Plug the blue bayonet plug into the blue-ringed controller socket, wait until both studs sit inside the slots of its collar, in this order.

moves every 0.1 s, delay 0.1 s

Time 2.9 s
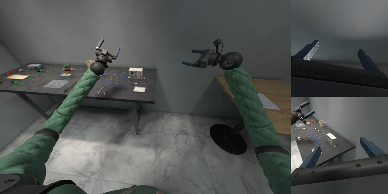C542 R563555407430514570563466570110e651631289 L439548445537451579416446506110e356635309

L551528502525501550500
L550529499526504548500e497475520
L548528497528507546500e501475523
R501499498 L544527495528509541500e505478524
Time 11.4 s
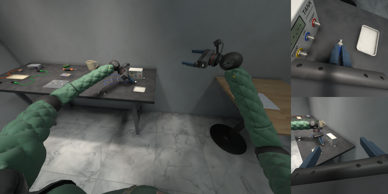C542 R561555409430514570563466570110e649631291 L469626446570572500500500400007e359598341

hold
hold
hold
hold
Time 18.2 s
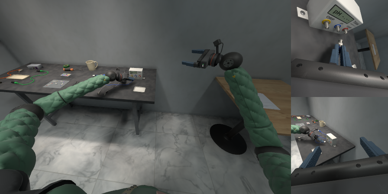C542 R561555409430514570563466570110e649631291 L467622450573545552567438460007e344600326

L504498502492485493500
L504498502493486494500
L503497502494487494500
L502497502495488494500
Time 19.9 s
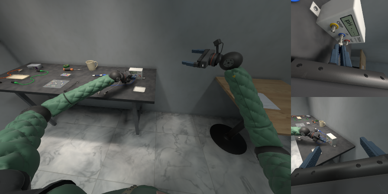C542 R561555409430514570563466570110e649631291 L469622456560545566563423494007e348606328

L501498502
hold
L500499500
hold
hold
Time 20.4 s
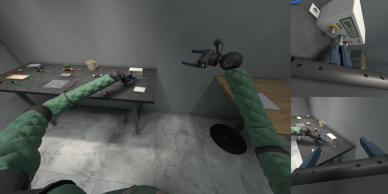C542 R561555409430514570563466570110e649631291 L469622457560545566563423495007e349606329

L500499501
L501499503
L501499504
L501499505
L501499506
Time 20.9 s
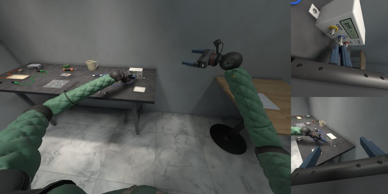C542 R563555407430514570563466570110e651631289 L472622456560545566563423495007e352606328

L501499505
L501499504
hold
hold
L500499502501500503500
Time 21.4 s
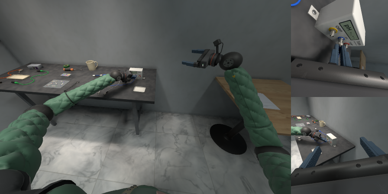C542 R563555407430514570563466570110e651631289 L472622457560545566563423495007e353606329

L500499500501500507500
L501499500502499512500
L501499499502500516500
R500498498 L501499500502500518500e510488515
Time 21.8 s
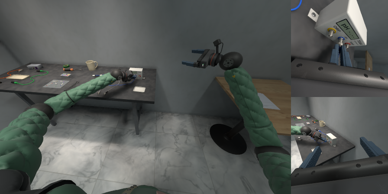C542 R563555407430514570563466570110e651631289 L472622457554551567573432494007e353605330

L501498500502500518500
L501498500502500517500
L500498500503501518500
L500498500503501518500
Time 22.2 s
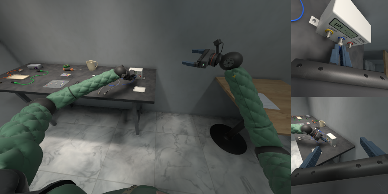C542 R561555409430514570563466570110e649631291 L469622459538562568588453493007e354599337

L500498499502500518500
L501498499502500518500e515489516
L501498499503500518500
L500498499503501517500
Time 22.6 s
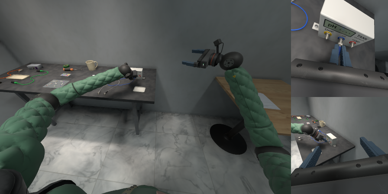C542 R561555409430514570563466570110e649631291 L469622459521568570597479492007e358594342

L500498499502501517500
R499498499 L500498499502501518500
L501498499502500518500
L500498499502500518500
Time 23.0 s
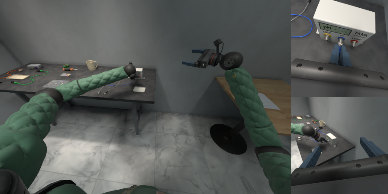C542 R561554409430514570563466570110e649630291 L469622459503569572599506491007e362590347

L501499499502501517500e518491514
L500499499503501518500
L500499499502501518500
L500499499502500517500
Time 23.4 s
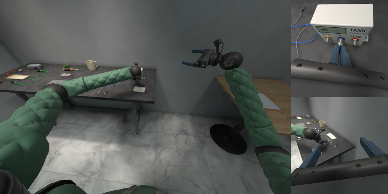C542 R561554409430514570563466570110e649630291 L469622459485565574594532491007e368586352

L500499499502500517500
L500499499502501518500
L501499499501501517500e520492512
L501499499501501514500e517484512
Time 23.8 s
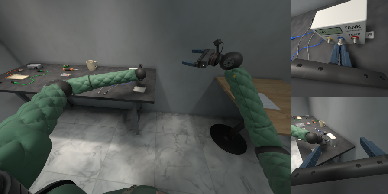C542 R561554409430514570563466570110e649630291 L469622459469557576583556493007e374582357

L501499499501501511500e514479511
L500499498501501506500e510482508
L500499497
Le505496503
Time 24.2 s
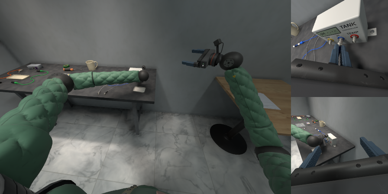C542 R561555409430514570563466570110e649630291 L469622459461551577574567493007e379574360

hold
hold
L500499497500500500521
hold
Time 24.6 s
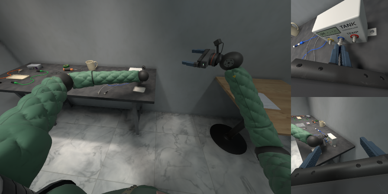C542 R561555409430514570563466570110e649630291 L469622458461551577574567493007e379572360

hold
hold
R499499499 L500498498499500499512
L502495493
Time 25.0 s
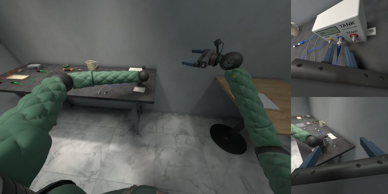C542 R561555409430513570563466570110e649630291 L470622458461551577574567493038e378572361

L504489487499499498500
L505481480496498494500
L504474475492496489500
L502469473490495486500
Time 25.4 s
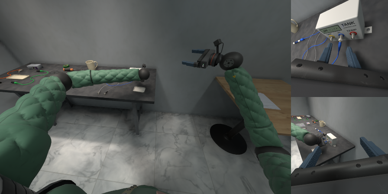C542 R561555409430514570563466570110e649631291 L472617452463557574578561492040e377571360

L499469475490495487500
L498473480492496489500
L498480485494497492500
L499490492496499495500
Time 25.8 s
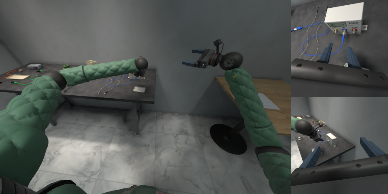C542 R561555409430513570563466570110e649631291 L472605443470571564588546490040e372569358

hold
R499498499
hold
hold
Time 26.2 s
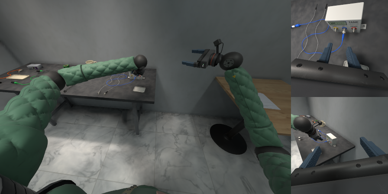C542 R561555409430514570563466570110e649631291 L472604442472574562590543490040e371569357

hold
hold
hold
hold
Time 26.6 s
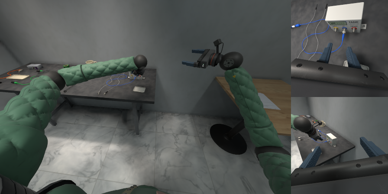C542 R561555409430514570563466570110e649631291 L472604441472574562590543490040e371569357

hold
hold
hold
hold
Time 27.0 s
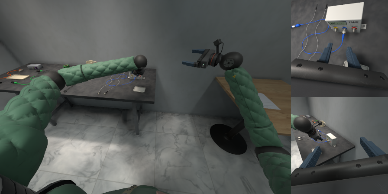C542 R561555409430514570563466570110e649631291 L472604441472574562590543490040e371569357

hold
hold
hold
hold
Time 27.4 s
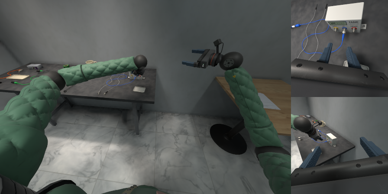C542 R561555409430514570563466570110e649631291 L472604441472574562590543490040e371569357

hold
hold
hold
hold
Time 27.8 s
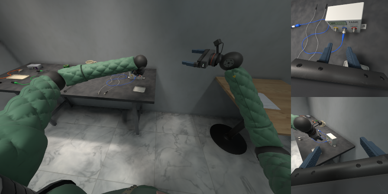C542 R561555409430514570563466570110e649631291 L472604441472574562590543490040e371569357

done
